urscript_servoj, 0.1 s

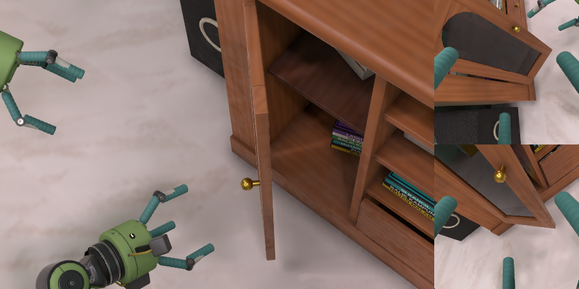R joints 14 -3 -69 115 -56 -99 -120, 426 30 428, 91 -18 -38, -20 -98 -2, 102. L joints 20 48 20 123 103 -92 134, 418 231 609, 38 -77 -51, -92 -24 -32, 102. Torso joints 221. Camera 186 -362 1484, 31 37 -88, 66 -75 -9
servoj([0.2386, -0.0530, -1.2015, 2.0118, -0.9689, -1.7341, -2.0958]) # right
rq_move(1) # right
servoj([0.3405, 0.8451, 0.3501, 2.1430, 1.8064, -1.6029, 2.3446]) # left
rq_move(0) # left
set_torso([0.221])

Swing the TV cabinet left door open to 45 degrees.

halt
